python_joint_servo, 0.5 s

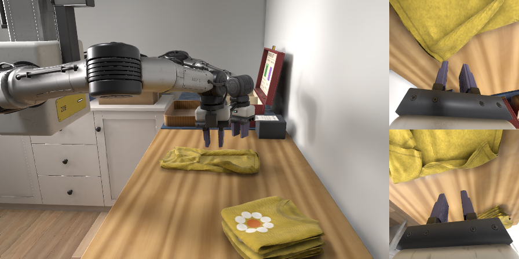R joints 102 29 -108 92 97 -77 -22, 570 -125 118, 6 -1 -100, 99 -12 6, 29. L joints 93 14 -104 61 98 -78 -83, 663 88 74, 3 -1 -100, -78 63 -3, 26. Torso joints 334. Base. Camera 575 -971 427, -7 95 -31, 100 7 -1
right.servo_j([1.783, 0.498, -1.885, 1.608, 1.697, -1.336, -0.378])
right.gripper.move(0.029)
left.servo_j([1.617, 0.251, -1.814, 1.066, 1.709, -1.357, -1.455])
left.gripper.move(0.026)
torso.move(0.334)
base.move(0.000, 0.000, 0.000)

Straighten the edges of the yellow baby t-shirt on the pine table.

right.servo_j([1.778, 0.529, -1.886, 1.619, 1.713, -1.346, -0.402])
left.servo_j([1.554, 0.152, -1.822, 0.842, 1.725, -1.366, -1.944])
left.gripper.move(0.023)
